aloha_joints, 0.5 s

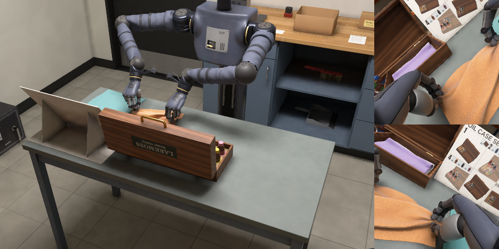R joints 73 74 -100 122 -143 42 -109, 477 -262 841, 2 18 -98, 100 7 4, 2, tips 16 41 122, 24 57 124, 7 58 124, -10 43 56, -22 42 51. L joints 82 11 -109 107 37 -76 105, 469 -63 834, 1 -5 -100, -99 11 -2, 0, tips 16 -43 122, 24 -57 125, 6 -55 124, -10 -43 56, -22 -41 51. Torso joints 671. Base. Camera 1839 814 1885, -72 -42 -56, -49 87 -1
[1.439, 0.188, -1.901, 1.868, 0.647, -1.332, 1.833, 0.00, 0.016, -0.043, 0.122, 0.024, -0.057, 0.125, 0.006, -0.055, 0.124, -0.010, -0.043, 0.056, -0.022, -0.041, 0.051, 1.276, 1.285, -1.747, 2.131, -2.502, 0.724, -1.895, 0.02, 0.016, 0.041, 0.122, 0.024, 0.057, 0.124, 0.007, 0.058, 0.124, -0.010, 0.043, 0.056, -0.022, 0.042, 0.051, 0.671, 0.000, 0.000, 0.000]

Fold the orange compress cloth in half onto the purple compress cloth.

[1.505, 0.197, -1.862, 1.880, 0.726, -1.340, 1.796, 0.00, 0.017, -0.056, 0.117, 0.022, -0.048, 0.122, 0.006, -0.048, 0.121, -0.010, -0.043, 0.056, -0.021, -0.041, 0.052, 1.276, 1.284, -1.747, 2.130, -2.503, 0.724, -1.894, 0.00, 0.017, 0.053, 0.117, 0.022, 0.052, 0.122, 0.006, 0.052, 0.121, -0.011, 0.043, 0.057, -0.022, 0.042, 0.051, 0.671, 0.000, 0.000, 0.000]
